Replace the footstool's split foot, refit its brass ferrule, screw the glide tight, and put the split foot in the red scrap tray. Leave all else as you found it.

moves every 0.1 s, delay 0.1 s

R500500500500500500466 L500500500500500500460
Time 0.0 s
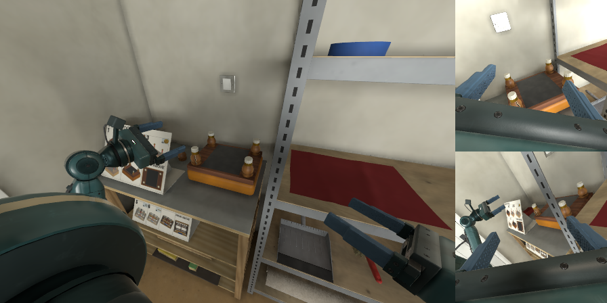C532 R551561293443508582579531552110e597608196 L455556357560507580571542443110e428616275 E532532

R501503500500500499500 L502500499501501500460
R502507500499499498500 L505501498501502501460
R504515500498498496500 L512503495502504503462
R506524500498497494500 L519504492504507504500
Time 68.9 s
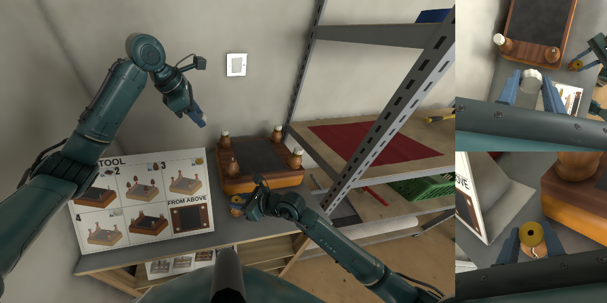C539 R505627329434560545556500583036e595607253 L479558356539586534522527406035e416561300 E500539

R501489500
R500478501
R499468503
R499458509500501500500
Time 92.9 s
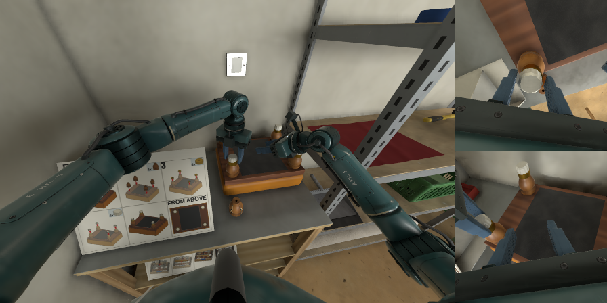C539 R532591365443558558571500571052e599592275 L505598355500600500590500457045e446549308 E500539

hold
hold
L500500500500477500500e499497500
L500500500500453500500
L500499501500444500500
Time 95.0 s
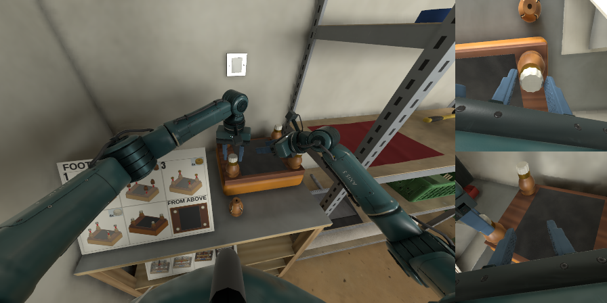C539 R532591365443558558571500571052e599592276 L504598355500600499400500502045e448555307 E500539

L500500500501444501500
L500500500500444500500
L500500500500443500500e502503499
L500500500501442500500
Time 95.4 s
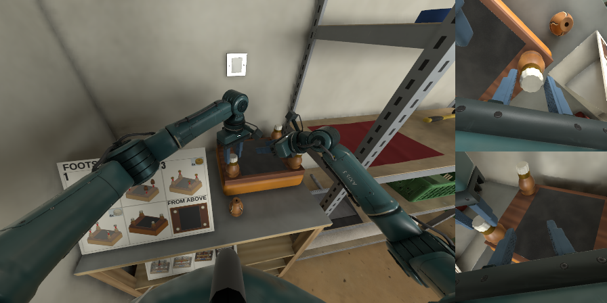C539 R532591365443558558571500570052e599592275 L504598355500600500431500428045e449557306 E500539

L501499500501443500500
L501500500500443500500
L500500500500447500500e503504499
L500500500500466500500
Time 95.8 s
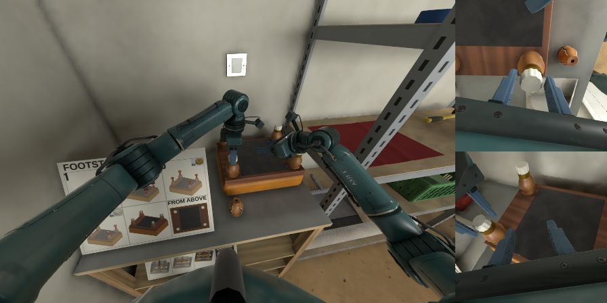C539 R532592365443558558571500570052e599592275 L505598355500600499507499400045e450559306 E500539

hold
L500500500
L500501500500500500477
hold
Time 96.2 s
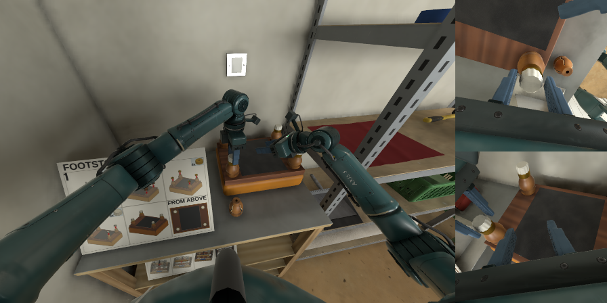C539 R532591365443558558571500571052e599592275 L505598355500600499527499404045e451560306 E500539

hold
hold
L500500500500504500500
L500500500500523500500
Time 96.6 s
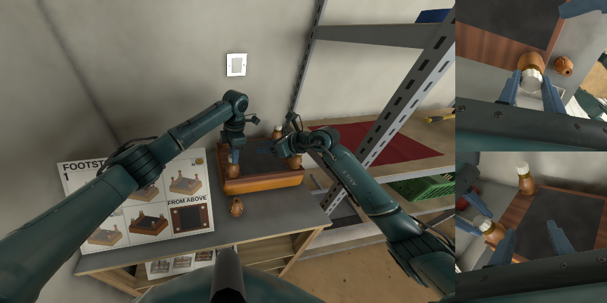C539 R532591365443558558571500571052e599592275 L505598355500600499527499404034e451560306 E500539

L500500500500544500500
L499500500500555500500
L499500500500557500500e495491503
L499500501500557500500
